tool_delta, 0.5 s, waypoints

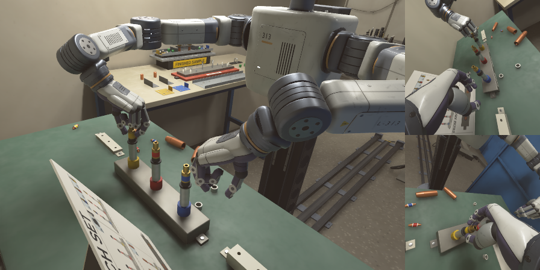R -165 350 644, 1 100 0, 100 -1 -4, 20, tips 15 29 124, 24 64 125, 7 65 125, -10 41 66, -22 39 60. L 54 329 404, 0 100 0, 88 0 -48, 29, tips 15 -25 124, 24 -69 125, 6 -69 125, -10 -41 66, -21 -39 60. Base. Camera 502, 3 48 88, 100 -7 0

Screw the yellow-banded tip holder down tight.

R500499500501500500492t500504500i500495500m500496500r500500500l500500500 L500500500500500500501t500501500i500500500m500500500r500500500l499500500 B500500500
